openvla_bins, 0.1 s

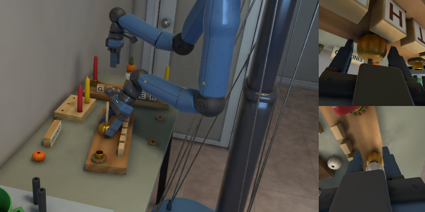R -207 -201 1762, -11 88 46, 19 -43 88, 41. L -198 80 1419, -57 81 16, 42 46 -78, 71. Base. Camera 803, 11 -88 -46

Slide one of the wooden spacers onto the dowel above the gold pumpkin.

128 130 125 128 129 128 113 130 125 127 128 128 128 193 128 128 128
